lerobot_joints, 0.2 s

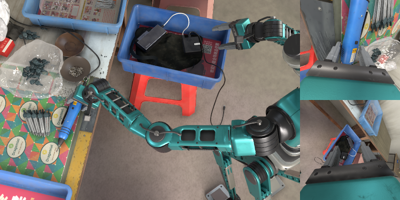R joints 46 6 -47 124 22 -101 148, 438 41 245, 64 41 -65, 72 -3 69, 62. L joints 59 49 -60 44 51 -55 -50, 601 573 29, 39 35 -85, 66 54 52, 55. Torso joints 123. Camera -99 751 1486, 34 -26 -90, -57 -82 2
{"right_j1.pos": 46.0, "right_j2.pos": 6.4, "right_j3.pos": -47.1, "right_j4.pos": 124.5, "right_j5.pos": 21.9, "right_j6.pos": -101.3, "right_j7.pos": 147.9, "right_grip.pos": 66, "left_j1.pos": 58.6, "left_j2.pos": 48.5, "left_j3.pos": -59.6, "left_j4.pos": 44.2, "left_j5.pos": 51.0, "left_j6.pos": -54.5, "left_j7.pos": -49.9, "left_grip.pos": 58, "t1.pos": 122.6}

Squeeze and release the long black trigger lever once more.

{"right_j1.pos": 46.0, "right_j2.pos": 6.4, "right_j3.pos": -47.1, "right_j4.pos": 124.5, "right_j5.pos": 21.9, "right_j6.pos": -101.3, "right_j7.pos": 147.9, "right_grip.pos": 66, "left_j1.pos": 58.4, "left_j2.pos": 49.3, "left_j3.pos": -59.5, "left_j4.pos": 45.7, "left_j5.pos": 51.0, "left_j6.pos": -55.1, "left_j7.pos": -49.4, "left_grip.pos": 61, "t1.pos": 122.6}
